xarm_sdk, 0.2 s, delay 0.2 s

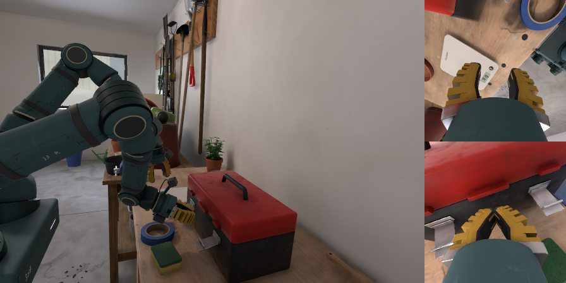R 589 -28 106, 89 -21 -40, -23 -97 0, 0. L 520 201 163, 16 2 -99, -92 -36 -16, 48. Camera 380 -697 486, 37 91 -19, 93 -36 6
right.set_servo_cartesian([588.7, -28.4, 106.2, 179.7, -66.1, -13.2])
right.set_gripper_position(0)
left.set_servo_cartesian([519.8, 201.3, 162.6, -170.9, -2.5, -69.3])
left.set_gripper_position(466)

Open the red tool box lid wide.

right.set_servo_cartesian([616.2, -28.0, 120.7, 179.8, -66.0, -13.4])
left.set_servo_cartesian([520.0, 201.0, 162.4, -170.9, -2.5, -69.3])
left.set_gripper_position(453)
